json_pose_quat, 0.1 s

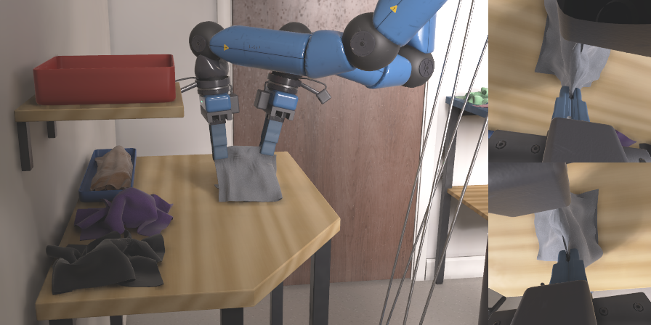R 408 -110 95, 24 2 -97, 7 -100 0, 4. L 506 -102 92, -8 -1 -100, -7 100 0, 4. Base. Camera 614 1100 402, -13 -96 -27, -99 13 0
{"right": {"position": [0.408, -0.110, 0.095], "rotation": [0.006, -0.992, -0.036, -0.123], "gripper": 0.004}, "left": {"position": [0.506, -0.102, 0.092], "rotation": [0.043, 0.037, -0.998, 0.002], "gripper": 0.004}, "base": [0.000, 0.000, 0.000]}

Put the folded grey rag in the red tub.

{"right": {"position": [0.409, -0.109, 0.123], "rotation": [0.008, -0.992, -0.045, -0.119], "gripper": 0.002}, "left": {"position": [0.508, -0.099, 0.121], "rotation": [0.056, 0.041, -0.998, 0.004], "gripper": 0.003}}
